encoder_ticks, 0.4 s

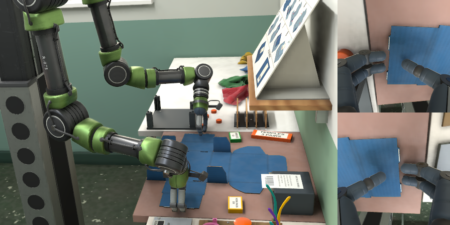R joints 18 -4 91 45 -99 77, 418 -235 9, 0 11 -99, -4 -99 -11, 24, tips 0 -21 129, 12 20 131, -12 20 131. L joints 19 1 86 44 -103 73, 437 250 8, -1 -11 -99, -4 -99 11, 25, tips 0 21 130, 12 -20 130, -12 -20 131. Torso joints 714. Base. Camera 599 -1331 776, -17 91 -39, 99 15 -7
2255,2002,3085,2557,916,2920,24,0,-21,129,12,20,131,-12,20,131,2265,2054,3028,2546,877,2876,25,0,21,130,12,-20,130,-12,-20,131,714,0,0,2048

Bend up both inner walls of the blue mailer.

2250,2005,3063,2554,933,2911,25,0,-21,129,12,21,131,-12,20,130,2262,2055,3009,2542,893,2865,25,0,22,130,12,-20,130,-12,-20,130,714,0,0,2048
